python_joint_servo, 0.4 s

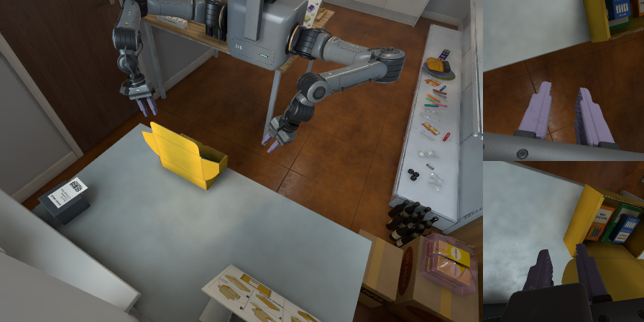R joints 106 49 -106 94 -66 20 -69, 555 -228 965, 11 35 -93, -48 83 26, 30. L joints 125 65 -122 113 -63 21 -64, 467 289 984, 12 -34 -93, -44 -86 26, 30. Torso joints 347. Base. Camera 1099 476 1705, -56 -26 -79, -49 87 6
right.servo_j([1.845, 0.852, -1.843, 1.633, -1.144, 0.346, -1.205])
right.gripper.move(0.030)
left.servo_j([2.175, 1.129, -2.134, 1.974, -1.107, 0.369, -1.115])
left.gripper.move(0.030)
torso.move(0.347)
base.move(0.000, 0.000, 0.000)

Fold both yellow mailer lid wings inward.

right.servo_j([1.900, 0.591, -1.950, 1.297, -1.168, 0.551, -1.797])
left.servo_j([2.101, 0.838, -2.109, 1.735, -1.040, 0.437, -1.310])
